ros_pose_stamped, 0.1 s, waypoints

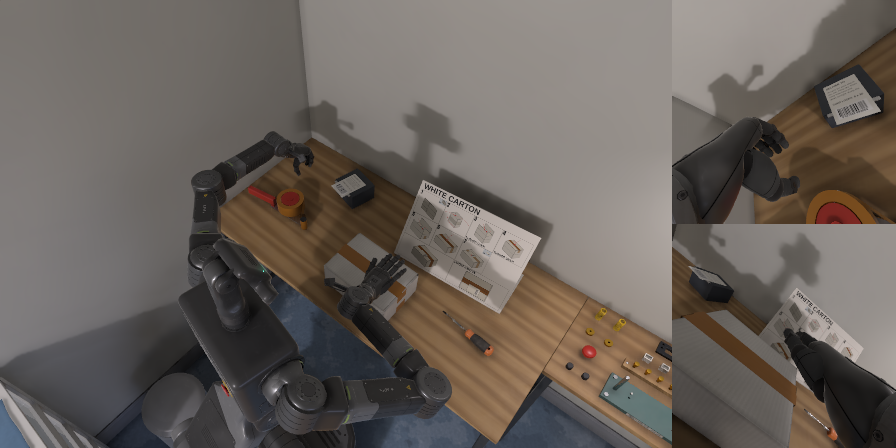R 445 21 946, 33 11 -94, 89 28 35, 30, tips 55 104 74, 27 143 97, 4 153 102, -18 145 97, -40 123 85. L 555 605 944, 1 0 -100, -97 -26 -1, 44, tips 15 -17 125, 21 -76 125, 4 -76 126, -12 -77 121, -27 -79 109. Base. Camera -108 -567 2273, 35 51 -78, 80 -60 -3
right_pose: {position: {x: 0.4453, y: 0.0214, z: 0.9463}, orientation: {x: 0.581, y: 0.794, z: 0.144, w: 0.105}}
right_gripper: {position: 0.0296}
right_thumb: {thumb_x: 0.0552, thumb_y: 0.1037, thumb_z: 0.0741}
right_index: {index_x: 0.0269, index_y: 0.1434, index_z: 0.0969}
right_middle: {middle_x: 0.0041, middle_y: 0.1533, middle_z: 0.1021}
right_ring: {ring_x: -0.0177, ring_y: 0.1447, ring_z: 0.0972}
right_little: {little_x: -0.0400, little_y: 0.1231, little_z: 0.0853}
left_pose: {position: {x: 0.5553, y: 0.6046, z: 0.9441}, orientation: {x: -0.794, y: 0.609, z: -0.001, w: 0.004}}
left_gripper: {position: 0.0440}
left_thumb: {thumb_x: 0.0150, thumb_y: -0.0169, thumb_z: 0.1247}
left_index: {index_x: 0.0209, index_y: -0.0760, index_z: 0.1253}
left_middle: {middle_x: 0.0042, middle_y: -0.0759, middle_z: 0.1255}
left_ring: {ring_x: -0.0124, ring_y: -0.0765, ring_z: 0.1213}
left_little: {little_x: -0.0271, little_y: -0.0792, little_z: 0.1089}
base: {forward: 0.0000, left: 0.0000, turn_left: 0.000}

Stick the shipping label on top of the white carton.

right_pose: {position: {x: 0.4516, y: 0.0234, z: 0.9435}, orientation: {x: 0.586, y: 0.791, z: 0.141, w: 0.106}}
right_gripper: {position: 0.0288}
right_thumb: {thumb_x: 0.0547, thumb_y: 0.1040, thumb_z: 0.0743}
right_index: {index_x: 0.0269, index_y: 0.1435, index_z: 0.0967}
right_middle: {middle_x: 0.0043, middle_y: 0.1526, middle_z: 0.1026}
right_little: {little_x: -0.0399, little_y: 0.1226, little_z: 0.0854}
left_pose: {position: {x: 0.5615, y: 0.6054, z: 0.9388}, orientation: {x: -0.796, y: 0.605, z: 0.001, w: 0.002}}
left_gripper: {position: 0.0451}
left_thumb: {thumb_x: 0.0154, thumb_y: -0.0162, thumb_z: 0.1249}
left_index: {index_x: 0.0208, index_y: -0.0757, index_z: 0.1254}
left_ring: {ring_x: -0.0124, ring_y: -0.0767, ring_z: 0.1213}
left_little: {little_x: -0.0270, little_y: -0.0792, little_z: 0.1089}
